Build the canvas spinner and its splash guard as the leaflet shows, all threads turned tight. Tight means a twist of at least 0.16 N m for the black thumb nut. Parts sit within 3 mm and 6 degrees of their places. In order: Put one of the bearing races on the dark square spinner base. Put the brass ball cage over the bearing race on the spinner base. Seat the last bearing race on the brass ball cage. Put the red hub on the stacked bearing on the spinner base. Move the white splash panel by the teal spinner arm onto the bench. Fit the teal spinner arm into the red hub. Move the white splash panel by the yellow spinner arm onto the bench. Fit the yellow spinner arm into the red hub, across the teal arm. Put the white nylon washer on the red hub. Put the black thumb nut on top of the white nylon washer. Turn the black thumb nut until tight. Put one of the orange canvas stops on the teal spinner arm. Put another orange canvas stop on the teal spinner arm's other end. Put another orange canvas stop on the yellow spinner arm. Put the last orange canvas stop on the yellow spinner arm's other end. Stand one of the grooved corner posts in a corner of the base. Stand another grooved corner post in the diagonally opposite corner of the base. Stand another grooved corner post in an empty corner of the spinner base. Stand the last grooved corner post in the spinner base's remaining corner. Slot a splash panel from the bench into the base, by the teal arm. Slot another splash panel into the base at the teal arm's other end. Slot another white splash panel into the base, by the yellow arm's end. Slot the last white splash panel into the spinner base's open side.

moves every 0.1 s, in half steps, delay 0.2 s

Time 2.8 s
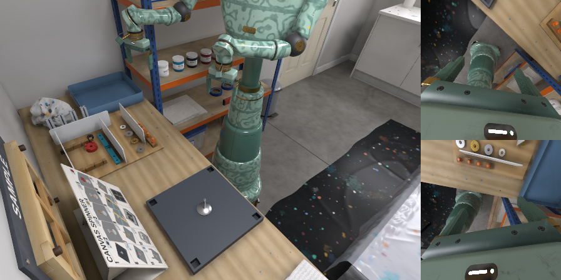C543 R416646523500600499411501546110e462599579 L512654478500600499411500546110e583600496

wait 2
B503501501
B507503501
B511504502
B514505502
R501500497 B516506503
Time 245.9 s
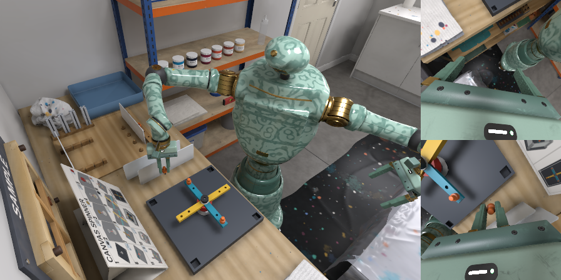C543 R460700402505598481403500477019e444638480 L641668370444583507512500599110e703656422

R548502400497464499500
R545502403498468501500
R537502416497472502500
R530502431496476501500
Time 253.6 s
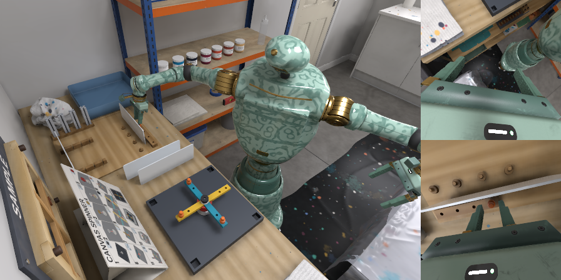C543 R406718506484598488438500578034e472669557 L641668370444583507512500599110e703656422

R500526500e501516494
R500520500e501508497
R501512502e502506499
R501506502
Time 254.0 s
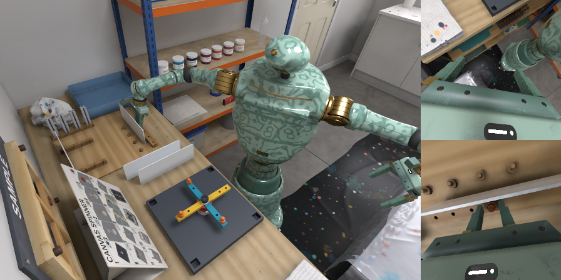C543 R406725506485598487438500578034e472672556 L641668370444583507512500599110e703656422

hold
hold
hold
R500498500500500500481
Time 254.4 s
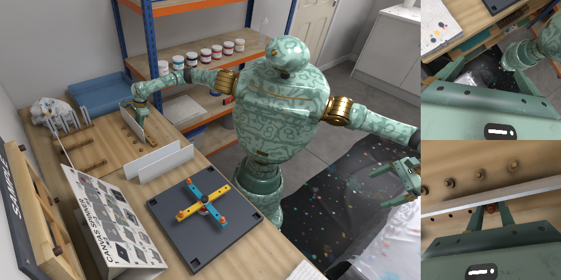C543 R406727506485598487438500578034e473673556 L641668370444583507512500599110e703656422

hold
R500500500
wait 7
R502490499
R502478499
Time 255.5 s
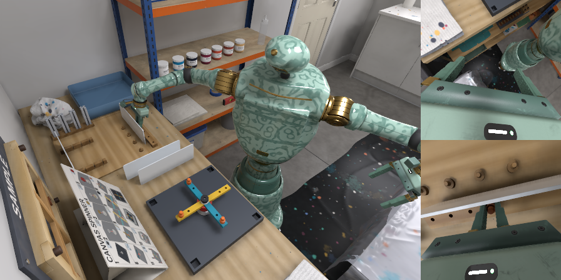C543 R406726506485598487438500578019e473673556 L641668370444583507512500599110e703656422

R502460499
R501444497e490480500
R502426489500496500500e487474499
R507414478500494500500e483468497
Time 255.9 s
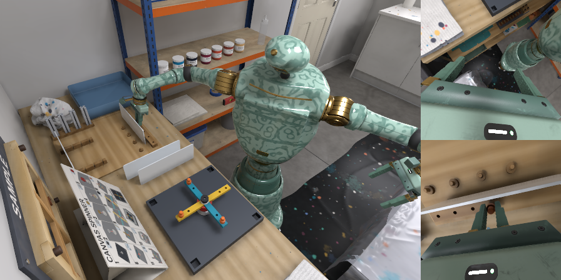C543 R407720506484598487438500578019e472671557 L641668370444583507512500599110e703656422

R514414461502490499500e473460489
R523422441502484499500e470462484
R529446419500478500500e463466474
R536472405500472500500e463478467
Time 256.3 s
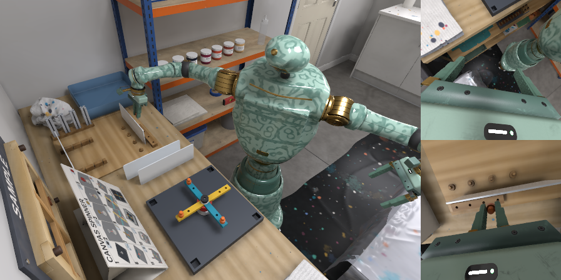C543 R409703499485598487433500575019e469664556 L641668370444583507512500599110e703656422

R541492397499470498500e459486458
R544498397499470498500
R548502400499470498500
R549502398497470499500
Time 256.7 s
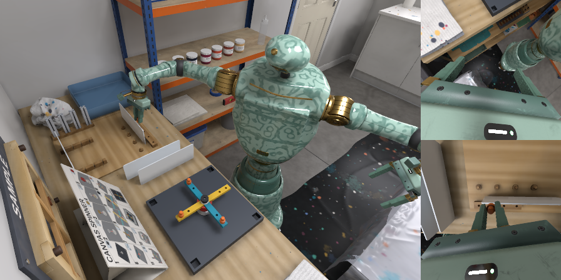C543 R417697479488598485420500560019e460658549 L641668370444583507512500599110e703655423

R553502401497470499500
R558502404498468501500
R562504407500468500500
R566504409499468498500
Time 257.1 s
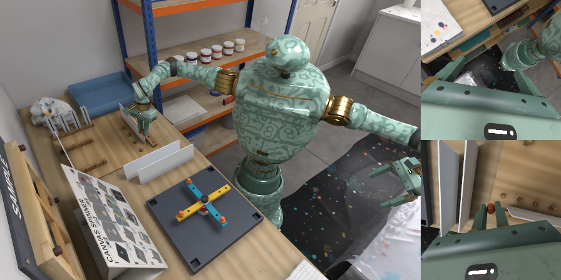C543 R429697455492598482407500538019e450651535 L641668370444583507512500599110e703656422

R571502413499468498500
R577502418497468499500
R581502423497468499500
R586502427497468499500
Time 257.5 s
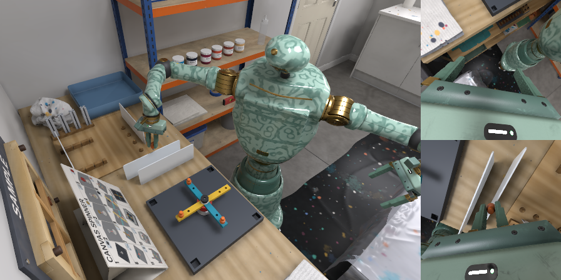C543 R442698438497598481402500518019e445647523 L641668370444583507512500599110e703656422

R590502433499466498500e489474417
R594502438500466500500e494472417
R597500443498468501500e499476418
R599502449499470498500e506482416
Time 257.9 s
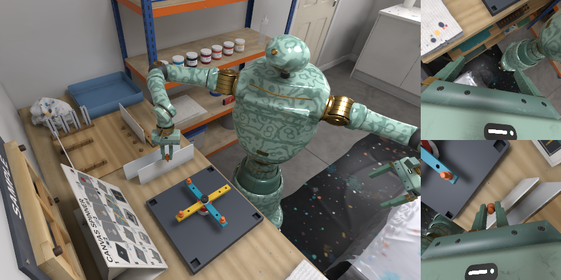C543 R461699423501598480400500493019e441643505 L641668370444583507512500599110e703656423

R601500453499470498500
R603502456499470498500
R605502459499470498500
R605502462499470498500
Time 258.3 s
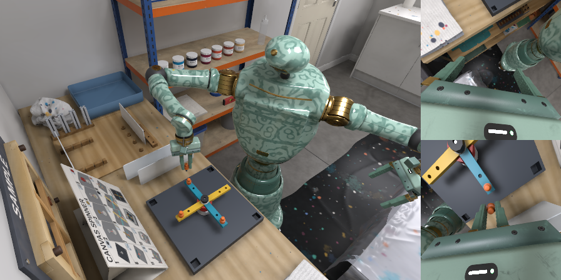C543 R482699412505598481404500471019e442638486 L641668370444583507512500599110e703656422

R603500466499470498500
R601500470499472498500
R587502474499476498500
R573502479497480499500
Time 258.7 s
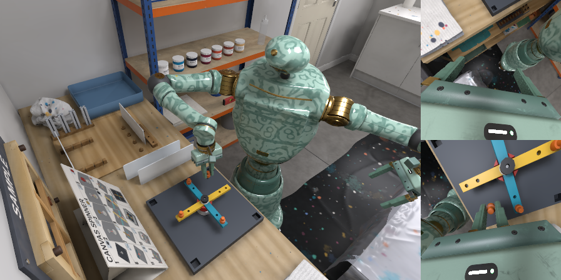C543 R504700404510598483413500450019e448636467 L641668370444583507512500599110e703656422

R555506484499486498500
R536508490499490498500
R518506495
hold
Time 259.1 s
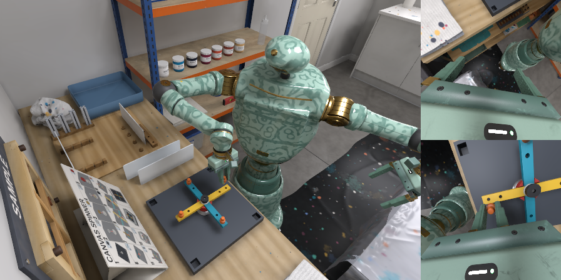C543 R519701399512598484420500439019e456636454 L641668370444583507512500599110e703656422

hold
hold
hold
hold
hold
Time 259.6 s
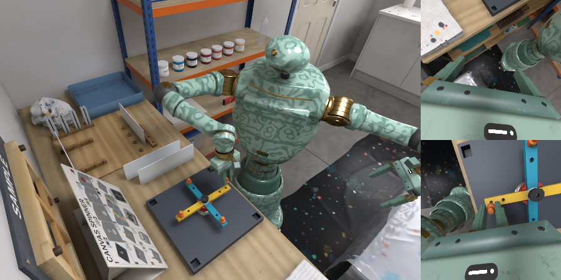C543 R520702399513598484421500438019e457637452 L641668370444583507512500599110e703656422

R499506503
R499512503
R501516502
R503516501
R503514498501500502500
R504510495
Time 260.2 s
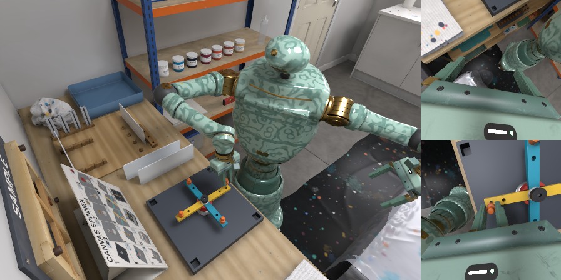C543 R520704399513598484421500438019e457638452 L641668370444583507512500599110e703656422

R503508498500500500500
R502506499
hold
hold
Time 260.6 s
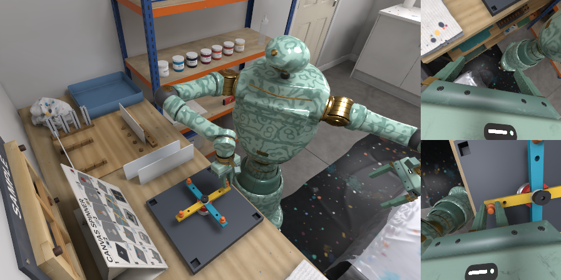C543 R521707398512598484421500438019e458640450 L641668370444583507512500599110e703656422

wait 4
R501498502
hold
hold
hold
R498506504
R496512505500498500500
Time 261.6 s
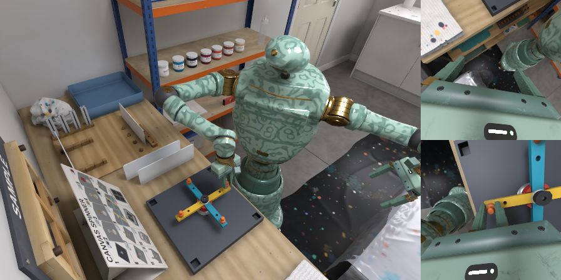C543 R521707398512598484421500438019e458640450 L641668370444583507512500599110e703656422

R496514505
R498512504500498500500
R499508503500498500500
hold
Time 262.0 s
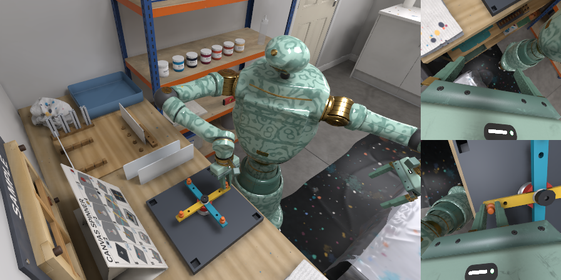C543 R520710399513598484422500437019e457642451 L641668370444583507512500599110e703656422

hold
hold
R500498500500500500515
hold
hold
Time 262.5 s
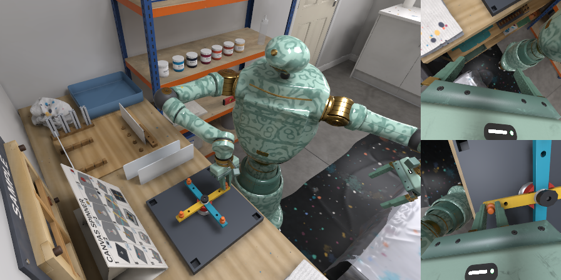C543 R520710399513598484422500437019e457642451 L641668370444583507512500599110e703656422

hold
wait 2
R501488502500500500510
R499476503
R497460502
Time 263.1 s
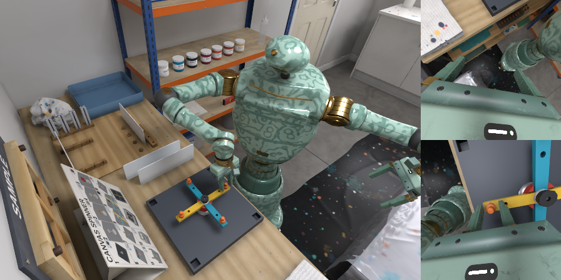C543 R520710399513598484422500437034e457642451 L641668370444583507512500599110e703656422

R487450506
R459458518
R429476531503502501500
R407488542504504502500
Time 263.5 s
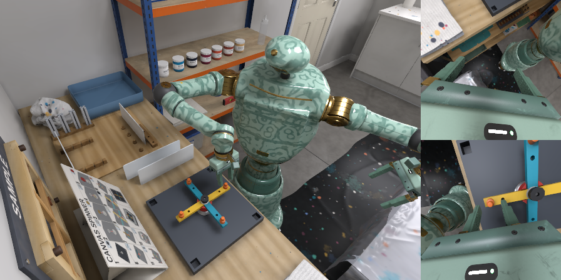C543 R518701400513598484423500437044e456637453 L641668370444583507512500599110e703656422

R400494545502504503500
R398496546502504503500
R397498548504504502500
R397498551505502504500e475504595
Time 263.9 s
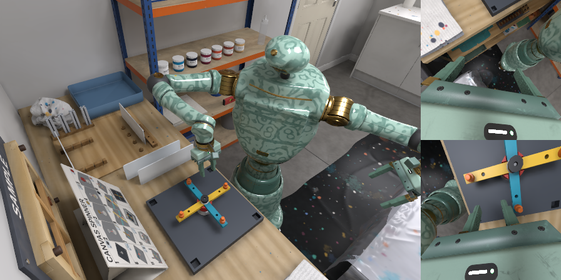C543 R499699409511598485421500439044e447637469 L641668370444583507512500599110e703656422

R398496553505502504500
R401496553504504502500
R400496556504504502500
R401496558503504505500
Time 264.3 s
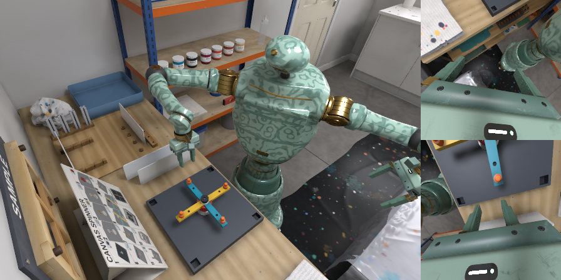C543 R475698421510599487419501441044e441640494 L641668370444582507512500599110e703656422

R404496561503504505500
R406496564505504504500
R407496569504504502500
R409496572504504502500
